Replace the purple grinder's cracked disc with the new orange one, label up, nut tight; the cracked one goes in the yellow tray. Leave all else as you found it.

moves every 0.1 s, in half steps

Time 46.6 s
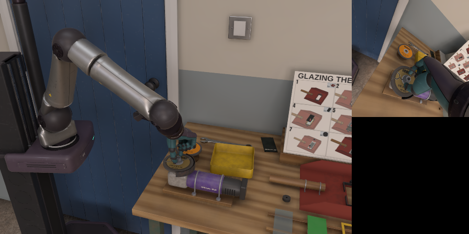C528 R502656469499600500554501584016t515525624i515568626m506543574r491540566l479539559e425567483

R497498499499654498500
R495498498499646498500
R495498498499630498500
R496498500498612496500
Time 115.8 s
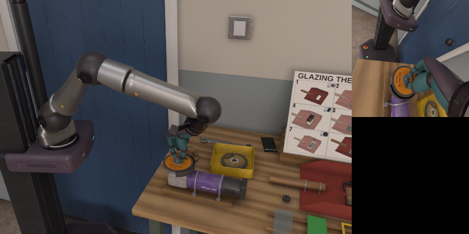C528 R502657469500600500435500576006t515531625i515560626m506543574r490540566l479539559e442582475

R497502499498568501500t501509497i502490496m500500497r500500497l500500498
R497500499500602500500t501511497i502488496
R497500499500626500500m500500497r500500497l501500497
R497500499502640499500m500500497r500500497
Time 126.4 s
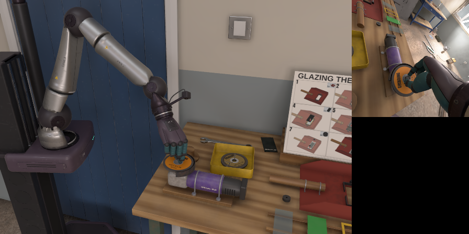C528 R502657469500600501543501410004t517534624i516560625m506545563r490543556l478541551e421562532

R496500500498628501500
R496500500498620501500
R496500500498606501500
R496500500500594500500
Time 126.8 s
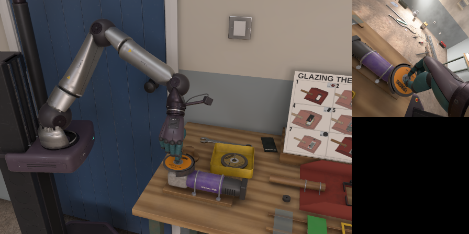C528 R502657469501600500476500403004t517534624i516560625m506545563r490543556l478541551e437575545

R496500500500584500500
R496500500500580500500
R496500500501580502500
R496500500501578502500
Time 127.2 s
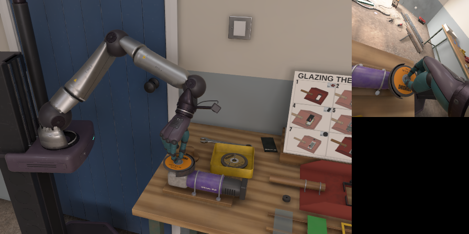C528 R502657469501600499434500425004t515534624i516560625m506545563r490543556l478541551e449584544

R496500500503572501500
R496500500502562499500
R496500502502542499500
R496500502
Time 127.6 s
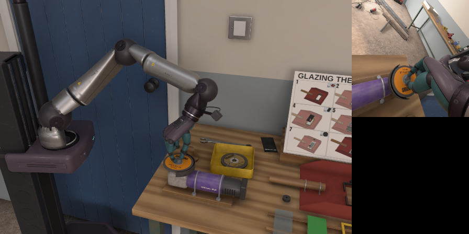C528 R502657469501600499412500453004t512533624i516559625m506545563r490543556l478541551e456590539

Rt507521492
hold
Rt509522492
hold
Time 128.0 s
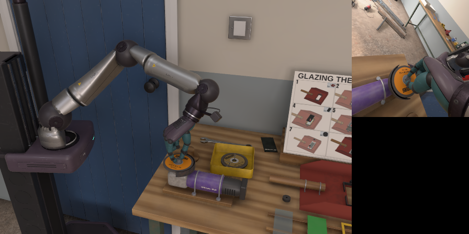C528 R502657469501600499410500456005t512533624i516559625m506545563r490543556l478541551e457590538

Rt504511497i501490497
Rt499500500i500499500
Rt500498500i500502500
Rt500496500i500504500
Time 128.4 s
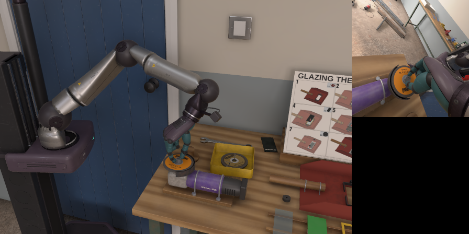C528 R502657469500600500410500456008t511530624i516562625m506545563r490543556l478541551e457590538

Rt501494500i499506500m500500502r500499502l500499501
Rt502495500i499507500m500498506r500496503l501497503
Rt502497500i499504500m500499504r500499505l501498505
Rt503499500m500499507r500499503
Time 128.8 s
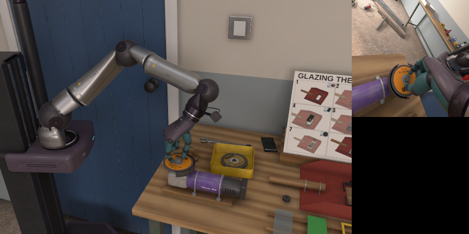C528 R502657470501600500410500456016t513525624i515568625m506544567r490541560l479539555e457590538

R499488498t502489500i500511500r500501505
R499468498t501477500i500523500m500500505l500500502
R495446498t500468500i500532500
R491434500t500474499i500526498m500500502r500500502l500500502
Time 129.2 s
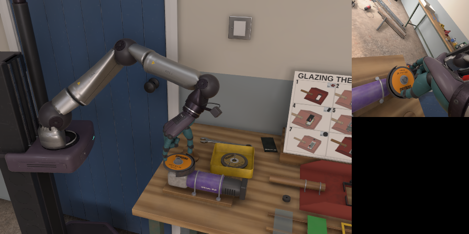C528 R502652469501600500410500456059t515497625i515598626m506544573r490541564l478539557e456589538

R482426505t500485498
R472420510l501500502
R462412513r500499501
R454408515
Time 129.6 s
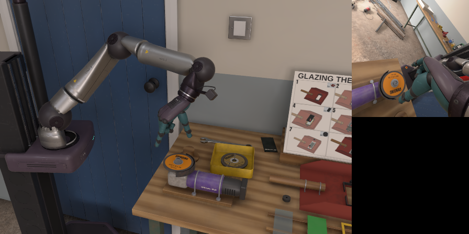C528 R498639471501600500410501456070t515488623i515603624m506543574r490541566l479539559e451583538

R452412516
R454418515
R465436511
R479462507
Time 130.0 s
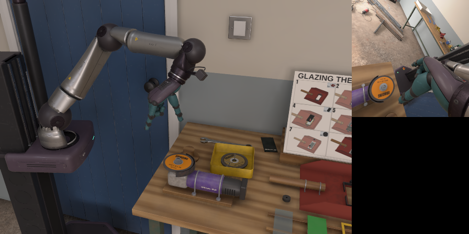C528 R491626474501600500410501456070t515488623i515603624m506543574r490540566l479539559e442576539

hold
hold
R496498497
R496498497
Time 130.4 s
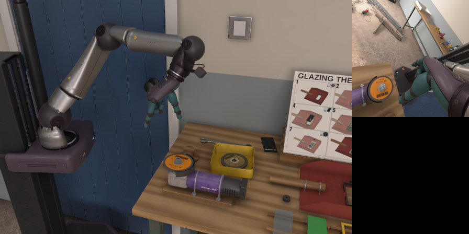C528 R490625474501600500410500456070t515488623i515603624m506543574r490540566l479539559e441576540

hold
hold
hold
hold
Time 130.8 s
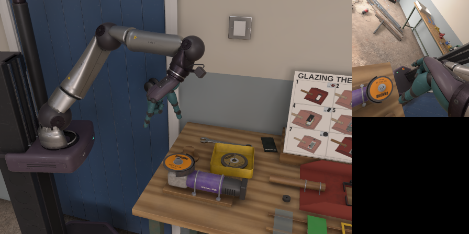C528 R490625474501600500410500456070t515488623i515603624m506543574r490540566l479539559e441575539

hold
hold
hold
hold
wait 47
done
